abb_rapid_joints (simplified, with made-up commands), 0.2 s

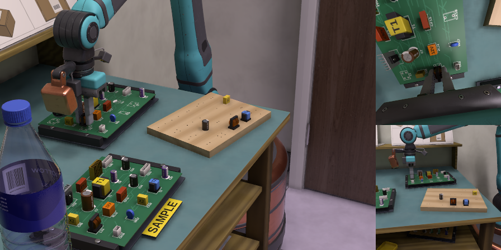R joints -11 6 99 0 74 -1, 705 118 897, 1 0 -100, -21 98 -1, 17. Camera 1655 1109 1582, -72 -52 -46, -58 82 -2
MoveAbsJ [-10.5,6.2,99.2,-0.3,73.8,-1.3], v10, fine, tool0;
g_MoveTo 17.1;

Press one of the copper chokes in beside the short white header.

MoveAbsJ [-10.5,6.5,100.1,-0.3,72.8,-1.3], v50, fine, tool0;
g_MoveTo 0.0;
